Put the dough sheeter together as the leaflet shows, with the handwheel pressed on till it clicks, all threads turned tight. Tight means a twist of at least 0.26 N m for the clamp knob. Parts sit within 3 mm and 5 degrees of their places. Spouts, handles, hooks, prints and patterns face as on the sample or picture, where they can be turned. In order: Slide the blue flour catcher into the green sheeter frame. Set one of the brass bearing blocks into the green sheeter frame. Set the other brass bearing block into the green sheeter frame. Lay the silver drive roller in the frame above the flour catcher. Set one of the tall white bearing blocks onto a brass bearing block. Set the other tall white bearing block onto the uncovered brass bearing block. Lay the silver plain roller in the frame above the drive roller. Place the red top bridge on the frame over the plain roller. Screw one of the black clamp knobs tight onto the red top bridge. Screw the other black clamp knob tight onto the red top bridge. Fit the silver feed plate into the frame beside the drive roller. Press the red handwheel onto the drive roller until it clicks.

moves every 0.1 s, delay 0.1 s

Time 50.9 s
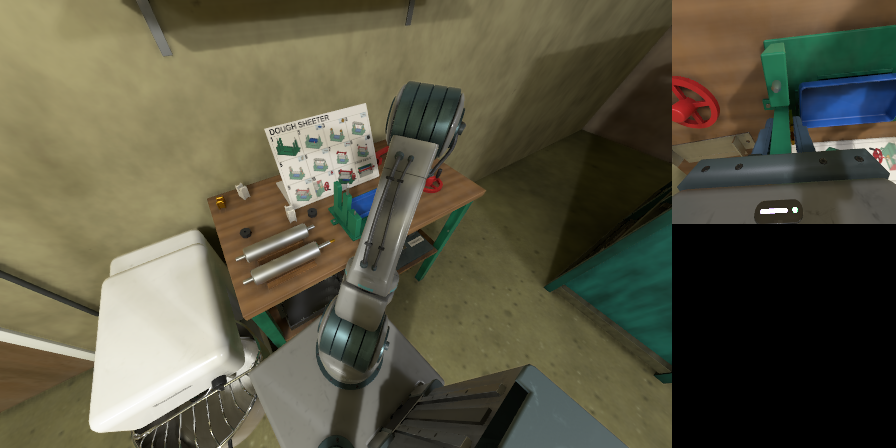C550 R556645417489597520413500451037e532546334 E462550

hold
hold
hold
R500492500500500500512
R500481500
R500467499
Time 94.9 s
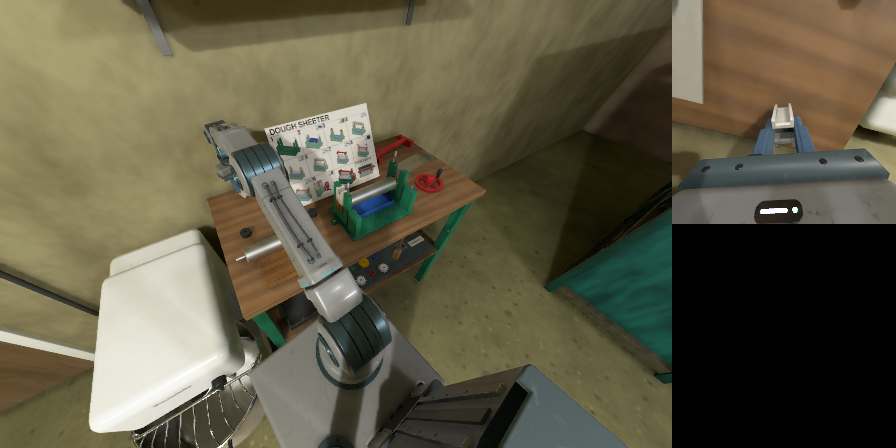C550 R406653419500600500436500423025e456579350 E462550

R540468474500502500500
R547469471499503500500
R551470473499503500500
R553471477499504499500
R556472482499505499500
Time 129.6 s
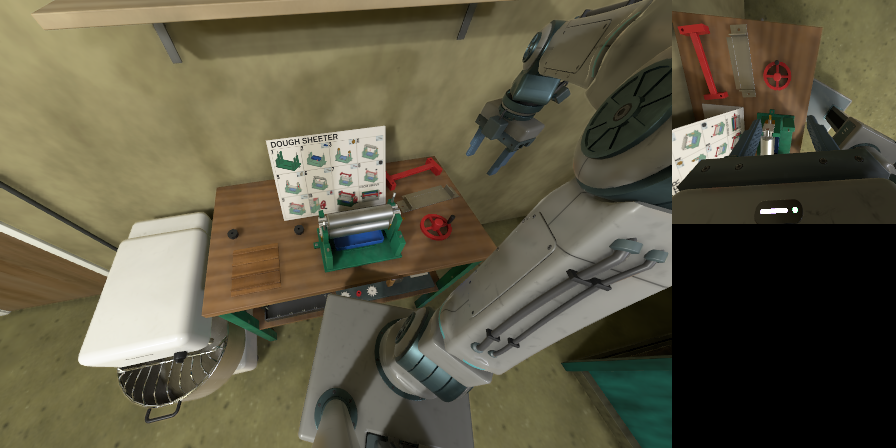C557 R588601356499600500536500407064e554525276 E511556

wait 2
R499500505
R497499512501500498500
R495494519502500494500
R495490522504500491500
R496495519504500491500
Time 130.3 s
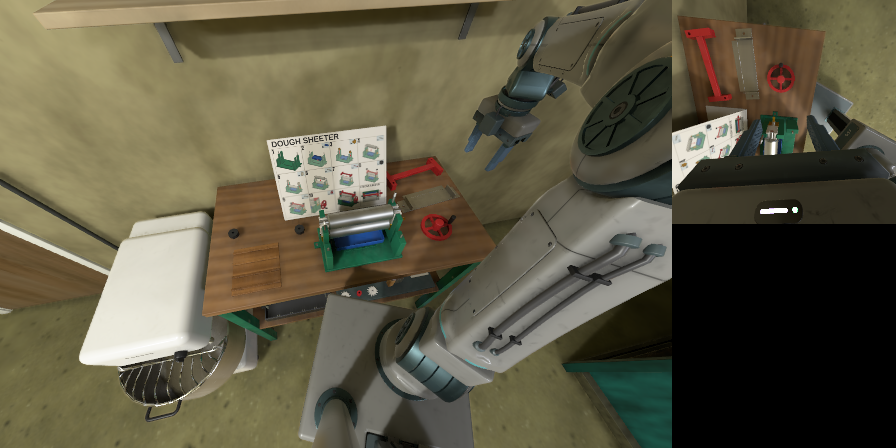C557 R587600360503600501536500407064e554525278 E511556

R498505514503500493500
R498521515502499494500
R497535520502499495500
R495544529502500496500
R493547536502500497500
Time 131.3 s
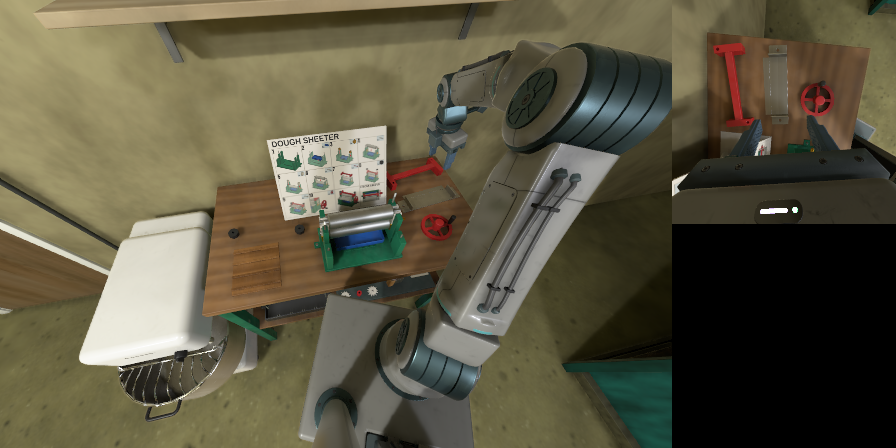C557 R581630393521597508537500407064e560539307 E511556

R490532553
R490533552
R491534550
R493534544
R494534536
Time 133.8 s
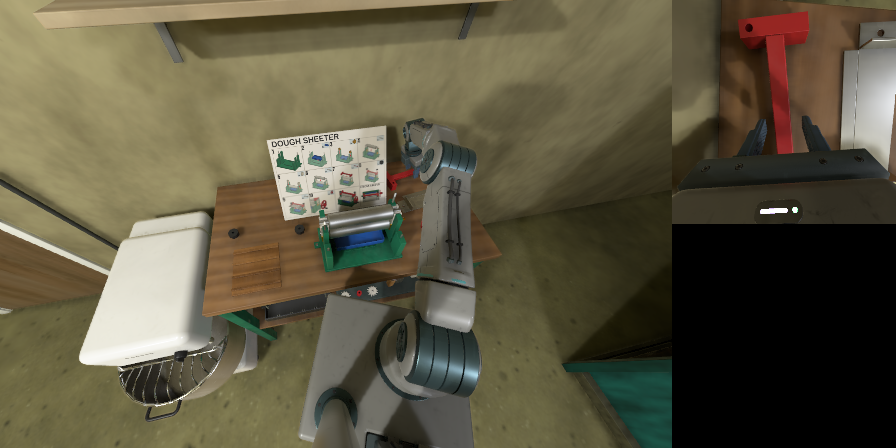C557 R583683434523597510536501407050e562594346 E511556

R503503501
hold
hold
hold
R500500500500500500460
R500500500500500500460
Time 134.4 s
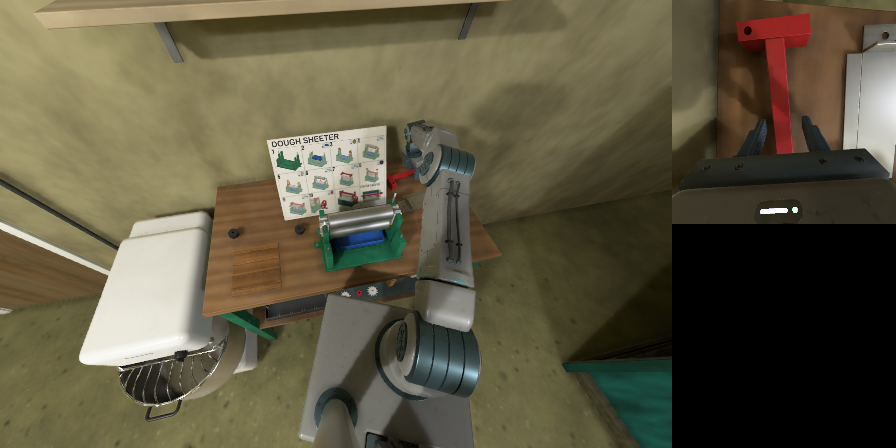C557 R585685434523597510537501407050e563597347 E511556

R500500500500500500460
R500500500500500500490
R500500500500500500490
R500500500500500500490
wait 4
R500492499
R501483496
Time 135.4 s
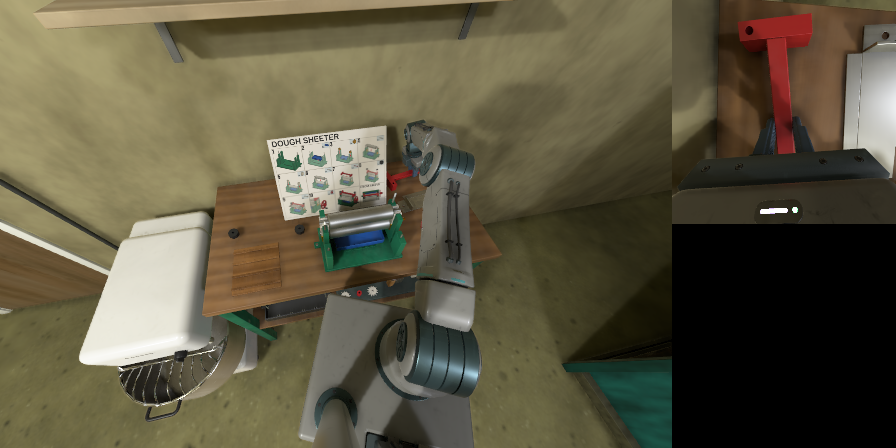C557 R585685435523597510536501407023e563597347 E511556

R505471486
R508464473
R510459463500501500500
R509459456500502500500
R502459454500503500500
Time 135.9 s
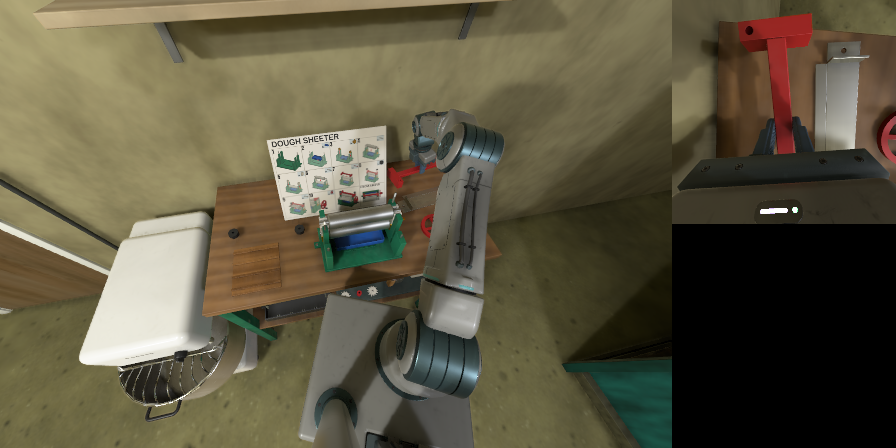C557 R588670424523597510536501407023e565576339 E511556

R494459454499504500500
R480462458499504500500
R468467462499503500500
R458472465499503500500
R453475467499503501500
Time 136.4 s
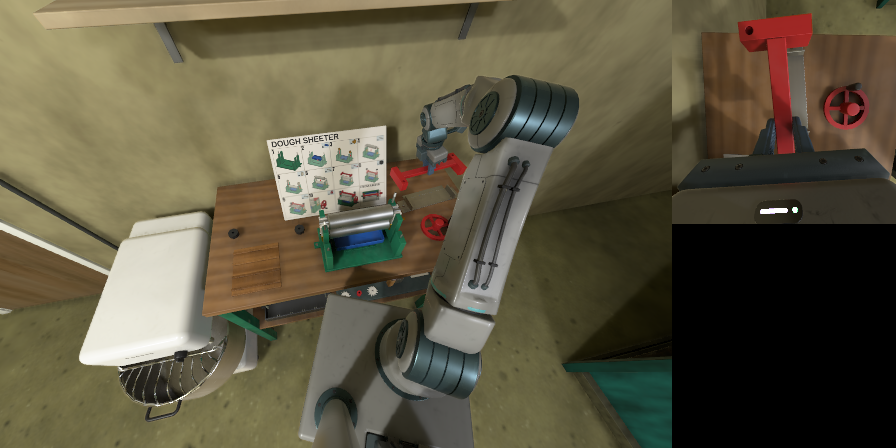C557 R581649401524597509530501405023e560549320 E511556

R450478467500503501500
R450480466500503500500
R450481465499503500500
R450483464499503500500
R450485463
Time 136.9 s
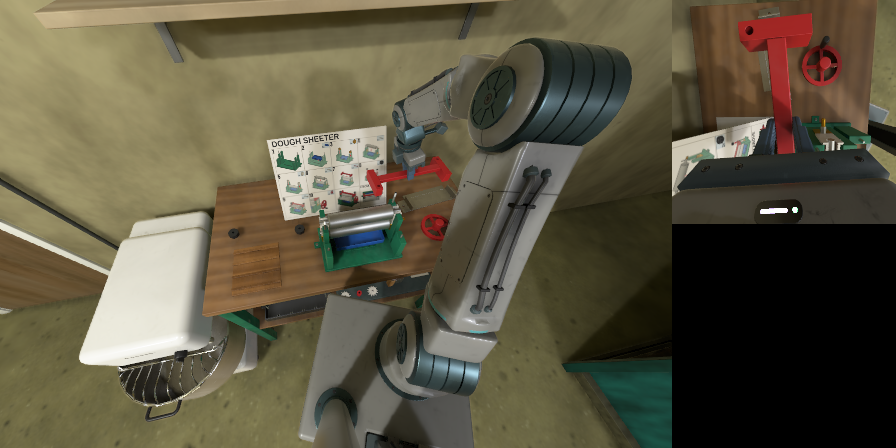C557 R556638383525597507525501403023e548535304 E511556

R450486463500502501500
R451486463500503501500
R452487463499503500500
R457489467499502500500
R464492473
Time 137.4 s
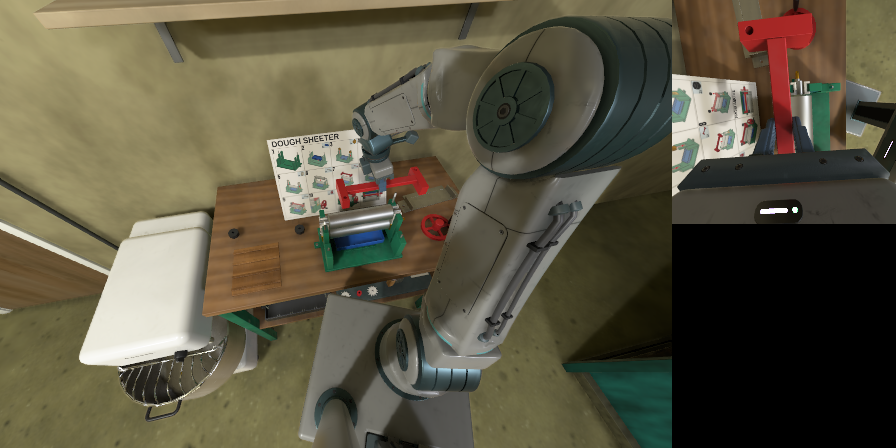C557 R530630363525597506520501402023e539527288 E511556

R475496481
R484500487
R491505494
R497508498
R500508500
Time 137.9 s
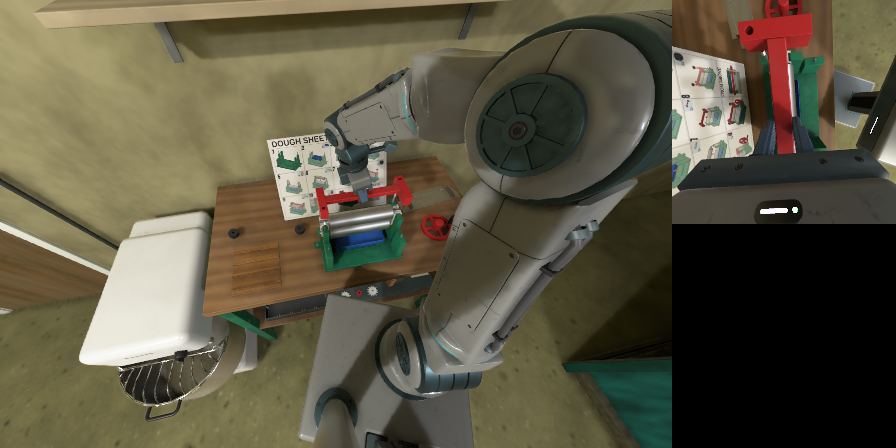C557 R517629353525597505519501402023e536526283 E511556

R500505501
R500502500
hold
hold
hold
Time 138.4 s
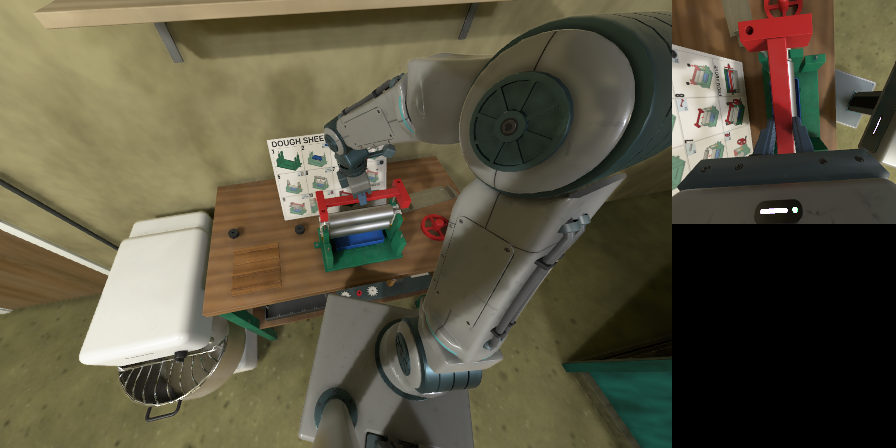C557 R517632353525597505519500402023e536526284 E511556

hold
R500500499
R501501498
R502501497
R503502496501501499500
R502503496
R501504497
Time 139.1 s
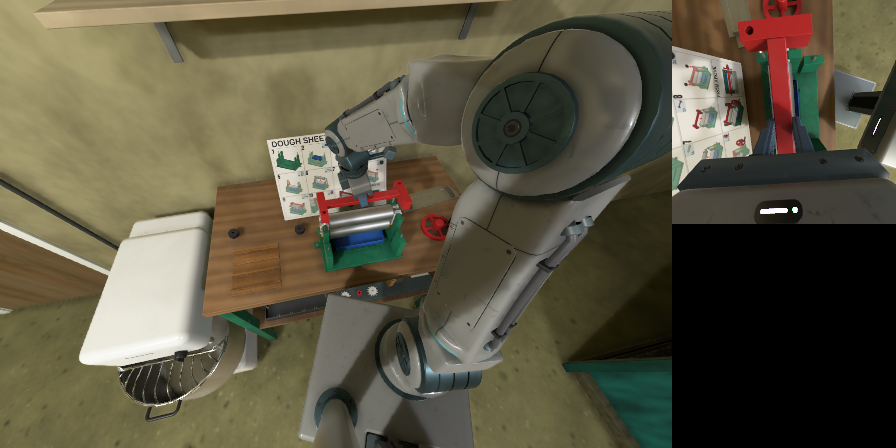C557 R518632352525597506519501402023e536526283 E511556

R501504499
R501505499
R500505500
R500505500
R500506500
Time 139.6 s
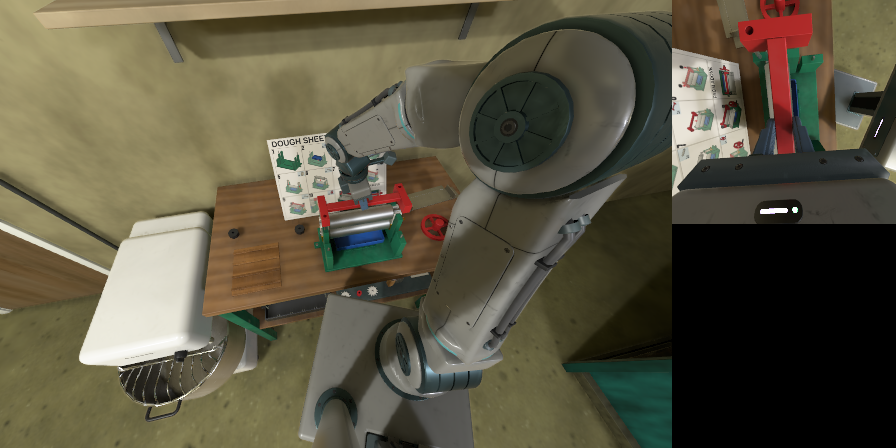C557 R518635351525597506518501402023e536526284 E511556

R500500500500500500500
hold
hold
hold
hold
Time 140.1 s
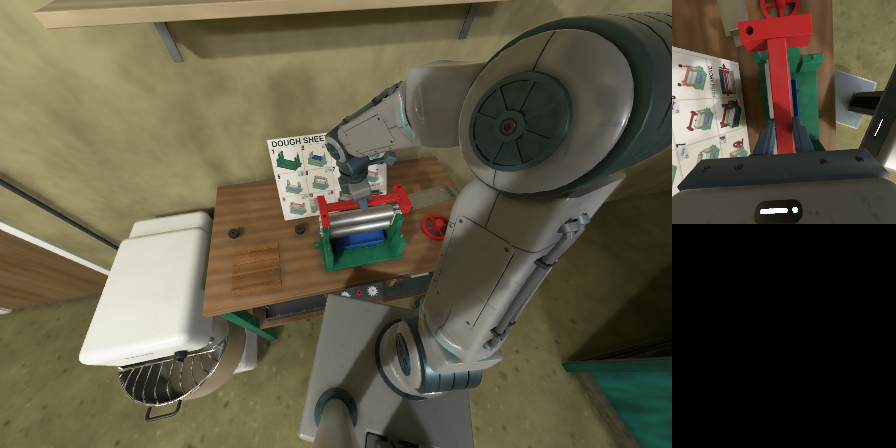C557 R518635351525597506519501402023e536526284 E511556

hold
R501500500
R502500500
R501500501
hold
R498500501500500499500
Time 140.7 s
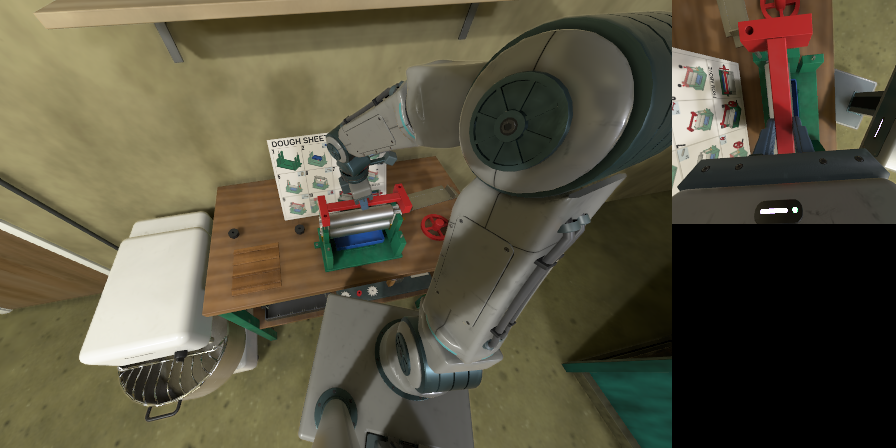C557 R519635351525597506518501402023e536526284 E511556

R498500500
R499500499
R500500498
R501500498
R502501499
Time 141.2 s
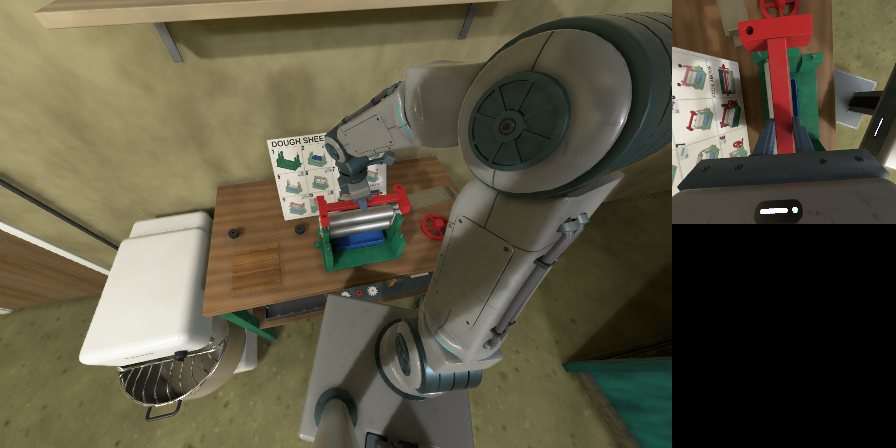C557 R518635351525597505518501402023e536526284 E511556

R503501501
hold
R501500501
R499500501
hold
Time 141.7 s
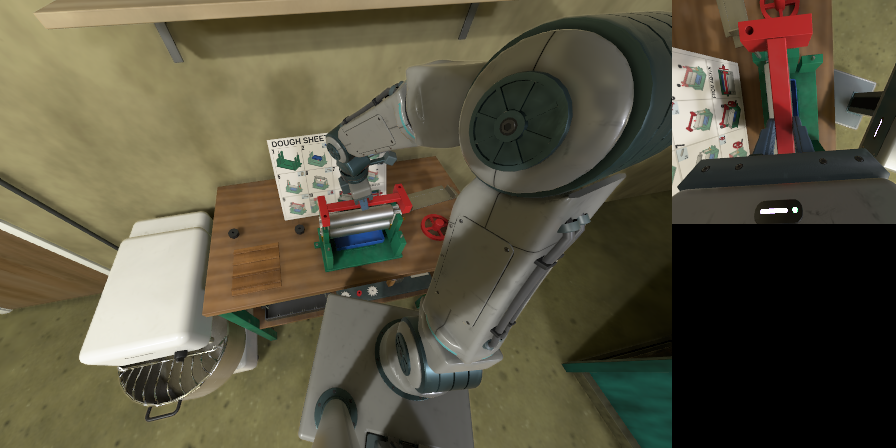C557 R519635351525597505519501402023e536526284 E511556

hold
hold
R500501500
R500503500
R501505500
R500500500500500500500
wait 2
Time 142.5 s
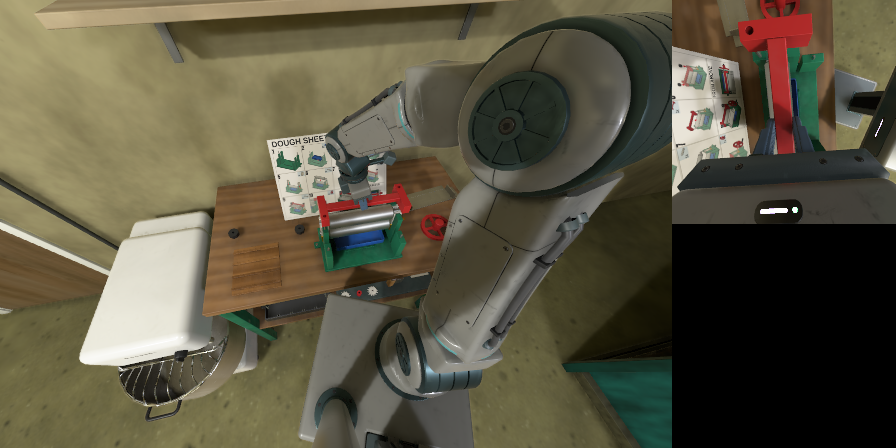C557 R518635351525597506519501402023e536526284 E511556

hold
hold
hold
R502500500501501499500
R503500501
R502500501
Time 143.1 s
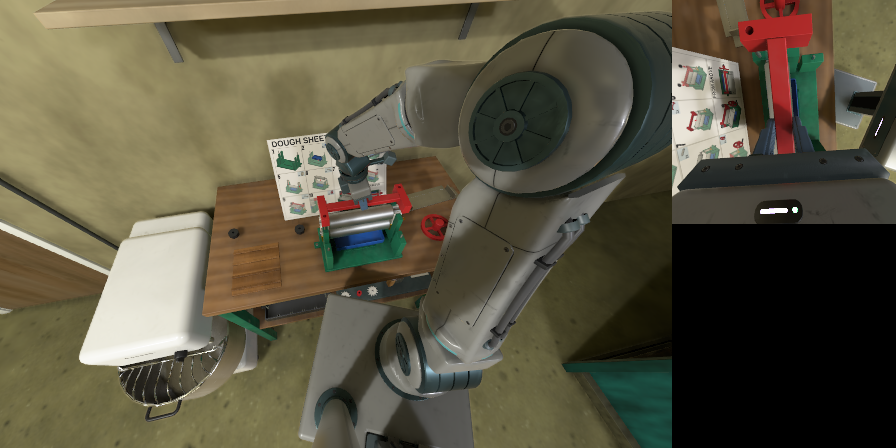C557 R518635351525597506518501402023e536526284 E511556

R499500502
R498500501
R498500499
R499500498
R500500497
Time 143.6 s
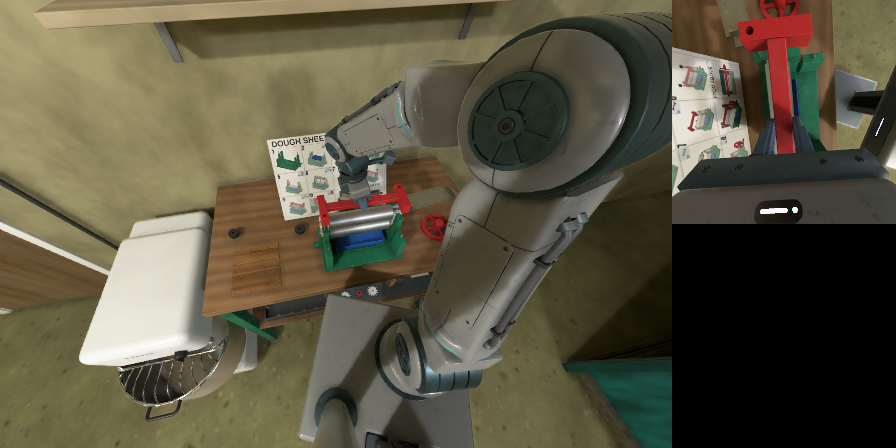C557 R518635351525597506518501402023e536526285 E511556

R501500498
R503500499
R503500501
R502500502
R500500502
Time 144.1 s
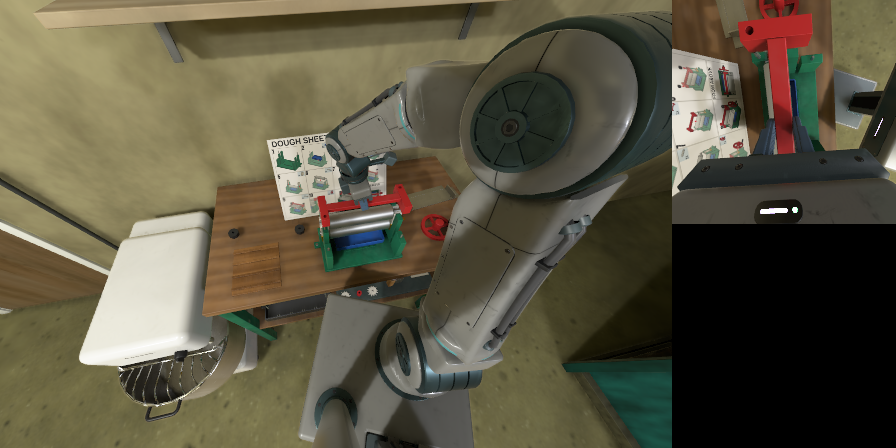C557 R519635351525597506518501402023e536526284 E511556

R499500501
R499500500
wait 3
R500501500
R500503500500499499500
R501505500
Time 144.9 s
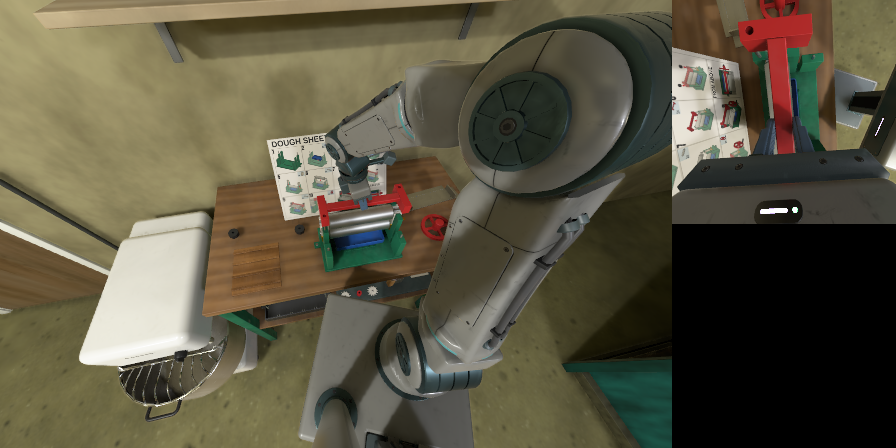C557 R518635351525597506518501402023e536526284 E511556

R500500500500500500500
hold
R500500500500500499500
hold
hold
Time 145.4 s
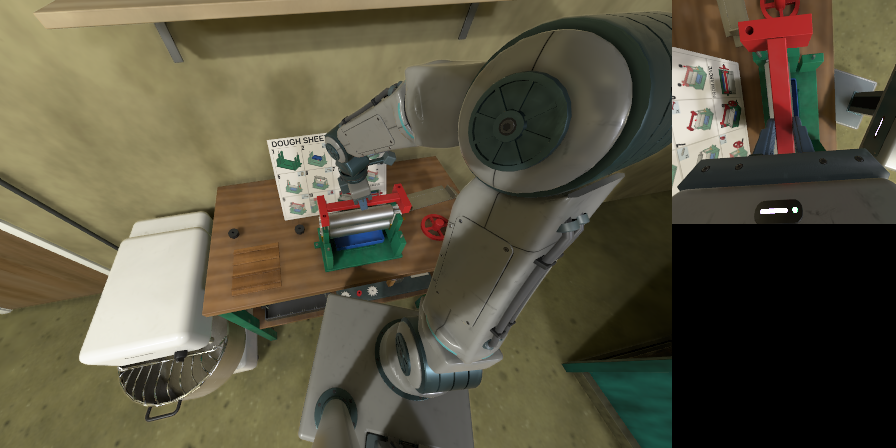C557 R518635351525597505518501402023e536526284 E511556

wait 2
R501499502500500499500
R500498504499499499500
R499498504
R499498504
hold
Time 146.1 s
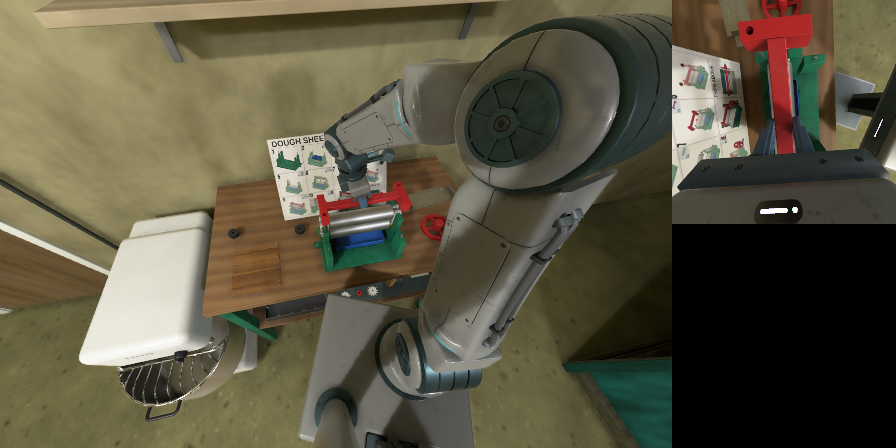C557 R518635352526596505519500402023e536527286 E511556

R500499501
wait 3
R500501500
R500503500499500501500
R500504500
R500505500
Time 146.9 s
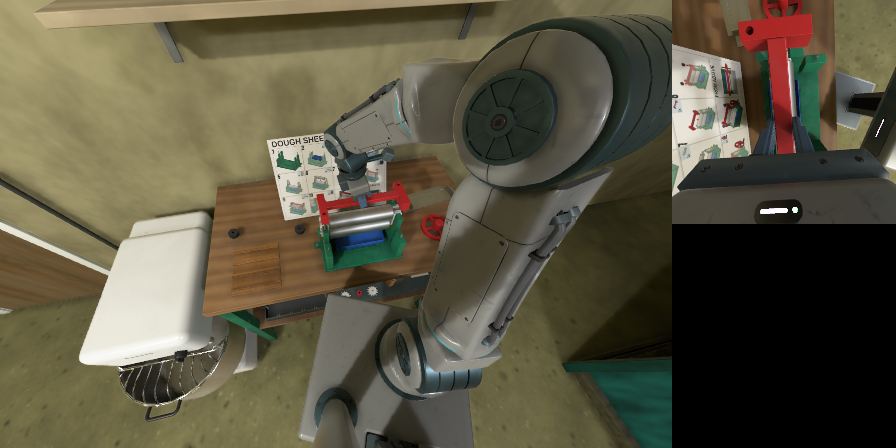C557 R518635353525597504519499402023e536527287 E511556

R500505499
R500505499
R500505500
R500505500
R500505500
